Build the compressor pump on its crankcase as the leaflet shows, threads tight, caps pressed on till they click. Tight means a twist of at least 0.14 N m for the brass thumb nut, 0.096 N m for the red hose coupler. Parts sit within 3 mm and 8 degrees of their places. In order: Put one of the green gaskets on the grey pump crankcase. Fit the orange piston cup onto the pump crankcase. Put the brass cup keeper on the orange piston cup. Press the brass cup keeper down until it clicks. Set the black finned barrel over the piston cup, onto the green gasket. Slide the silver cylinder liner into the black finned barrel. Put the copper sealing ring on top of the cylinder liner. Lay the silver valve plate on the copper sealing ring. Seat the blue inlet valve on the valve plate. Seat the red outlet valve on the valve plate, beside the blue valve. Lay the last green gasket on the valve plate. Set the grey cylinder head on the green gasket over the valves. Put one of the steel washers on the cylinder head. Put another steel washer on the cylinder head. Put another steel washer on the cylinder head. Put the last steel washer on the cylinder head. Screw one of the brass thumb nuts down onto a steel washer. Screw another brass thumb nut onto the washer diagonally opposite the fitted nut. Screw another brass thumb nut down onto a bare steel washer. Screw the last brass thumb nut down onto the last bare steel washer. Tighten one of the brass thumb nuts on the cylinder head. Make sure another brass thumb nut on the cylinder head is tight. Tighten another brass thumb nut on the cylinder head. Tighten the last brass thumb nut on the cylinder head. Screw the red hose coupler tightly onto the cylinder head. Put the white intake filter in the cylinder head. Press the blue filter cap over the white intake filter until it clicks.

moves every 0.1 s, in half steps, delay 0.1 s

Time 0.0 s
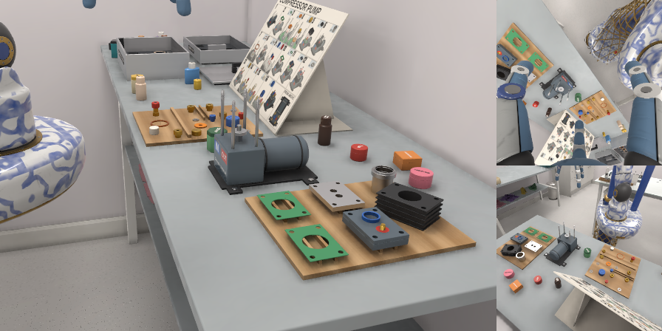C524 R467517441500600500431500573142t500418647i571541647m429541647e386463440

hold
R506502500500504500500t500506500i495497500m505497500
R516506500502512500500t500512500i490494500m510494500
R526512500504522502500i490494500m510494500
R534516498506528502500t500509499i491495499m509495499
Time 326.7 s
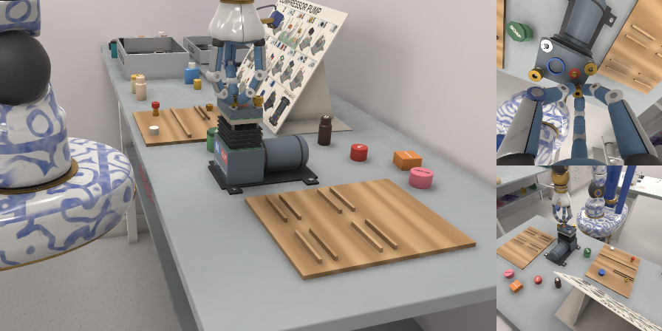C524 R497557459500600500526500404012t500485645i509506646m487508645e426459437

R497498503502616499500
R497498503501610497500
R500500504500568500500
R500500504500524500500t501510495
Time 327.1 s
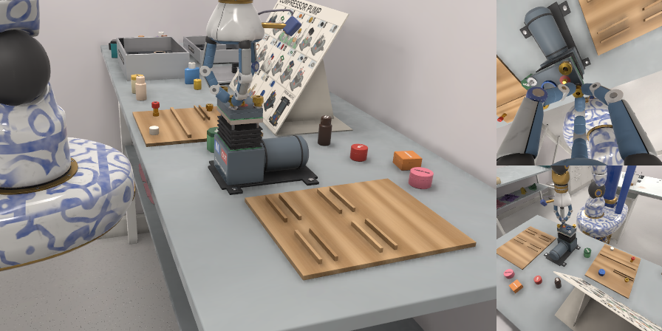C524 R496557459500600499443500418012t500485645i509507647m488509645e426459437

hold
hold
R501500502
Rt501510494m508492495
Rt501510494
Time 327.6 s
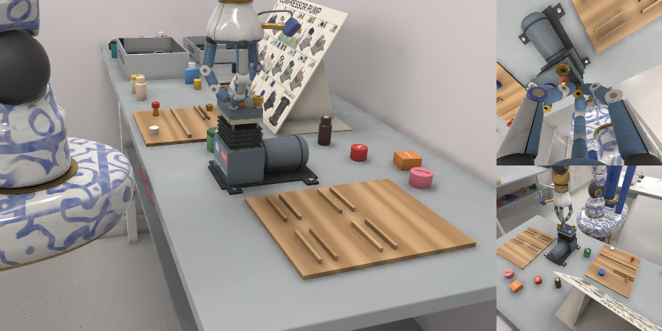C524 R496557459500600499435500424012t500485645i509507647m488509645e426459437

Rt501510494
R500500500t501510495m507492495
hold
hold
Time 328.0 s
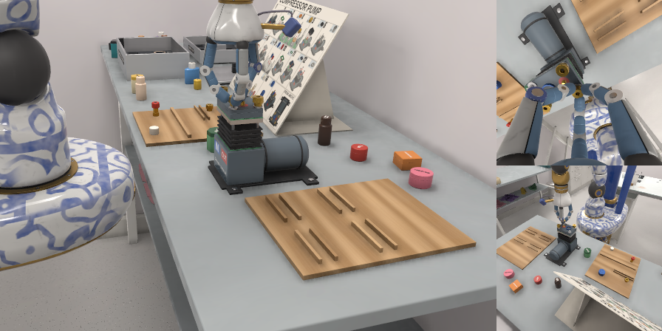C524 R496557458500600499435500424011t500485645i509506647m487508645e426459437

hold
R500500500t501511495i484487488m508494496
Rt501511495
Rt501511495i484487488
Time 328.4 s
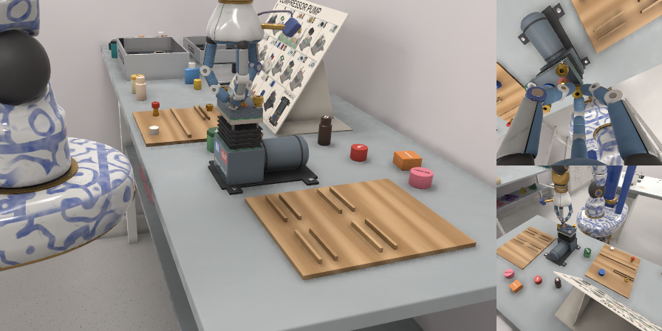C524 R496557458500600499435500424011t500485645i508506646m486507645e426459438

Rt501511494
Rt501511494
R499500503500498500500t501506497i491492494m505497498
R501500506500492500500t500501500i499499500m501500500
R499498507500486500500t500499500i501500500m499500500
R499498507500480500500t500498500i501500499m498500500
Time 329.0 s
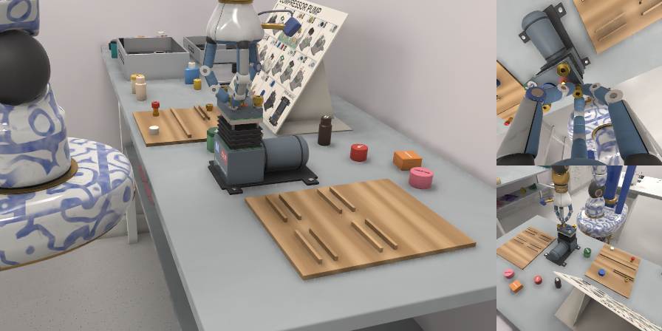C524 R496557459500600499438500421013t500484645i509508647m486508646e426459437

R500500504500460500500t500498500i500499499m498500500
R501500502500422500500
R500500500498394501500t500501500m501500500
R500500500498386501500t500502500i498495498
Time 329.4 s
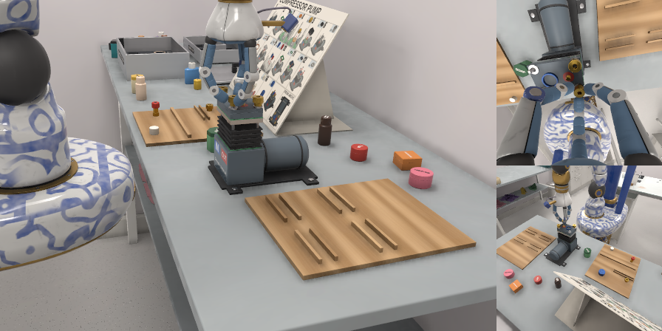C524 R496556459501600499478499402018t500482645i511510648m484508646e426459438

R500500500499384503500
R500500500499384503500
R501500502500384500500i498495498
R499500503500384500500
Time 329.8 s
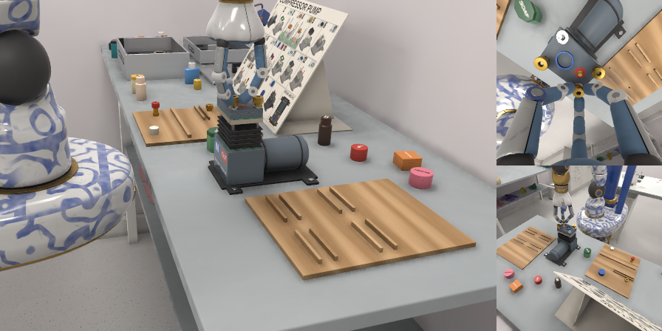C524 R496557459500600499562499422015t500484645i511509647m486508646e426459437

R498500501498384501500i498495498
R499500498498384501500i497496498
R499500498499384503500
R500500500499384503500m501500499
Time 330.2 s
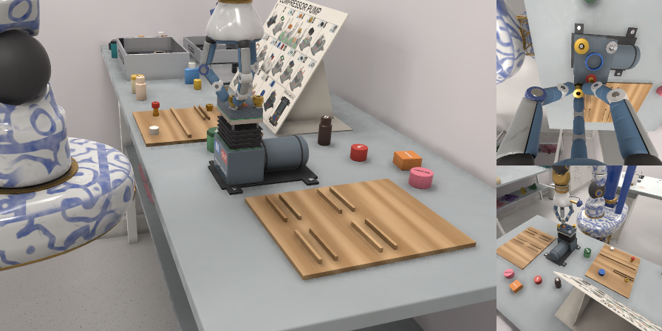C524 R496557459501600499600499499015t500484645i511507646m485508646e426459438

R500500500498384501500
R499498498500384500500
R499500498500384500500t500502499
R501500497498384501500
